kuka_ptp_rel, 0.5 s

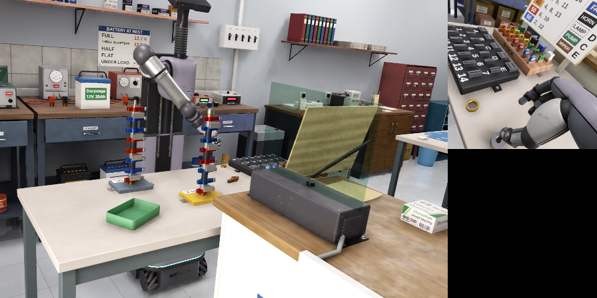R joints 118 36 29 115 16 6 -58, 453 -31 120, -18 33 -93, 89 46 0, 27, tips 12 12 104, 12 67 105, 6 36 62, -8 34 55. Torso joints 810. Base. Camera 1915 -1070 586, -77 58 -26, 58 81 10

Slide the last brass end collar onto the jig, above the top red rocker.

PTP_REL {A1 -14.91, A2 -5.39, A3 9.47, A4 -4.15, A5 -0.54, A6 8.78, A7 -2.51}
GRIP(27.3)
SET_torso({t1 -1.4})
